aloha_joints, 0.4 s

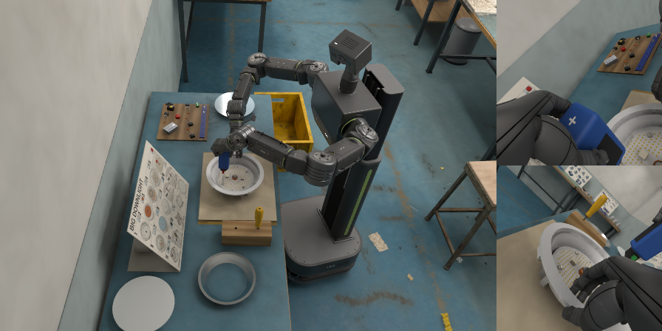R joints 71 51 -85 112 91 -42 -22, 463 -74 75, 4 14 -99, 26 95 15, 14, tips 16 27 104, 21 54 106, 6 54 105, -9 36 47, -18 35 43. L joints 110 36 -107 95 100 -45 18, 565 54 221, -5 -10 -99, -74 67 -2, 35, tips 23 -13 104, 19 -63 105, 5 -58 105, -9 -36 47, -18 -35 42. Torso joints 688. Base. Camera 847 1167 1410, -22 -64 -74, -96 28 5
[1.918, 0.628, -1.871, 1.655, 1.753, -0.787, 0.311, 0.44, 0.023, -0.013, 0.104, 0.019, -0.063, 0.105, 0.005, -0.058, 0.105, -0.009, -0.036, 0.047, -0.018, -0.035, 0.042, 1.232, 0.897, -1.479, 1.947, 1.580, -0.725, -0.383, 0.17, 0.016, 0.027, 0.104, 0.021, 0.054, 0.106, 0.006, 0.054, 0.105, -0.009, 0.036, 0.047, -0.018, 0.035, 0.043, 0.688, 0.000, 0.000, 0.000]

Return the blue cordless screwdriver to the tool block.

[2.014, 0.593, -1.977, 1.749, 1.514, -0.799, 0.829, 0.26, 0.005, -0.050, 0.091, 0.019, -0.045, 0.101, 0.005, -0.048, 0.102, -0.009, -0.036, 0.047, -0.018, -0.035, 0.042, 1.237, 0.892, -1.481, 1.940, 1.582, -0.738, -0.386, 0.00, 0.017, 0.060, 0.087, 0.017, 0.035, 0.098, 0.004, 0.039, 0.097, -0.009, 0.035, 0.047, -0.018, 0.035, 0.043, 0.688, 0.000, 0.000, 0.000]
